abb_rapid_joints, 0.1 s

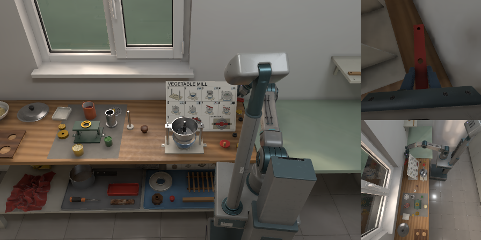R joints -1 72 -4 45 44 65 78, 783 118 82, 9 57 -82, 99 -15 0, 27. Torso joints 498. Base. Camera -811 312 1272, 74 7 -67, 10 -99 1
MoveAbsJ [-0.8,72.1,-4.3,44.8,43.9,64.8,78.5], vmax, fine, tool0;
g_MoveTo 27.0;
Set_torso [497.6];
Set_base [0.0,0.0,0.0];

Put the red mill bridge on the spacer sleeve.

MoveAbsJ [0.7,68.1,-4.7,45.6,42.8,68.8,78.8], vmax, fine, tool0;
g_MoveTo 0.0;
Set_base [-0.1,0.0,0.0];
